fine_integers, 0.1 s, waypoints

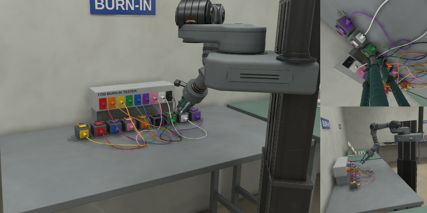R 302 -484 109, 45 -56 -69, -45 53 -72, 28. Base. Camera 113 973 526, 19 -95 -26, -98 -20 0
30194,-48427,10888,-9093,25163,-10720,2760,0,0,0

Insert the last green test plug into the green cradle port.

28943,-46868,15588,-9096,25105,-10702,2760,21,16,-7
